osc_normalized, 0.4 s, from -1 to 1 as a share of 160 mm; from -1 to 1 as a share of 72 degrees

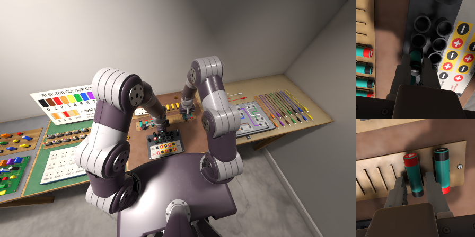R 444 -169 25, -1 0 -100, 2 -100 0, 30. L 339 10 68, 0 1 -100, -100 -1 0, 17. Base. Camera 9 -16 741, 51 -11 -85, -22 -98 0

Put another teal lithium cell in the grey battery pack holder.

[-0.001, -0.003, -0.019, 0.000, 0.000, 0.000, 0.36, 0.001, 0.004, -0.007, 0.000, 0.000, 0.000, 0.72, 0.000, 0.000, 0.000]
